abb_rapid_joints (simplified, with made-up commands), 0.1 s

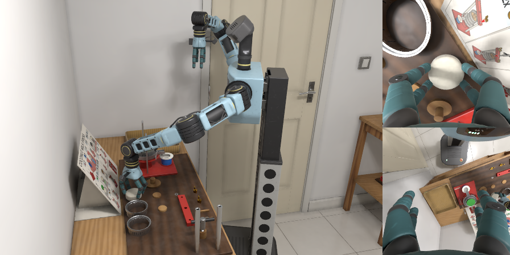R joints 151 44 -98 113 -35 103 163, 281 -130 526, 0 0 -100, 0 100 0, 112, tips 19 -66 131, 19 66 131, -19 66 131, -19 -66 131. L joints 73 53 -101 73 -93 63 4, 514 367 48, 1 0 -100, 96 -29 1, 53, tips 19 35 131, 19 -35 131, -19 -34 131, -19 34 131. Torso joints 777. Base. Camera 87 1698 967, 11 -91 -40, -99 -13 1
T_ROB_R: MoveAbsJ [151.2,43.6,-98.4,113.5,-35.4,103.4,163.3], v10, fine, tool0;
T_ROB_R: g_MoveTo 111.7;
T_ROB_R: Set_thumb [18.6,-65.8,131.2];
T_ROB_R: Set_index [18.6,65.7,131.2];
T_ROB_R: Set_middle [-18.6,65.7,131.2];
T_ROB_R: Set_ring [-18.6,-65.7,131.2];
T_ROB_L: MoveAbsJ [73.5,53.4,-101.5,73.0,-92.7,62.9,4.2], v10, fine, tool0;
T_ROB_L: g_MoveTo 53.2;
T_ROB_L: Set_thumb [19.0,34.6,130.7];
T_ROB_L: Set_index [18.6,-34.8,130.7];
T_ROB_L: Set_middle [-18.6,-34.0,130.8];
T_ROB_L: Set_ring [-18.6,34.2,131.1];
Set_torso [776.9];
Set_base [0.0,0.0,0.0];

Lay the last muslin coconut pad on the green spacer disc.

T_ROB_R: MoveAbsJ [151.3,43.7,-98.4,113.5,-35.4,103.4,163.3], v10, fine, tool0;
T_ROB_L: MoveAbsJ [78.5,55.6,-100.6,80.1,-93.3,68.6,8.4], v300, fine, tool0;
T_ROB_L: g_MoveTo 38.5;
T_ROB_L: Set_thumb [19.0,27.6,129.9];
T_ROB_L: Set_index [18.6,-23.4,129.0];
T_ROB_L: Set_middle [-18.6,-21.9,128.9];
T_ROB_L: Set_ring [-18.6,21.6,129.2];
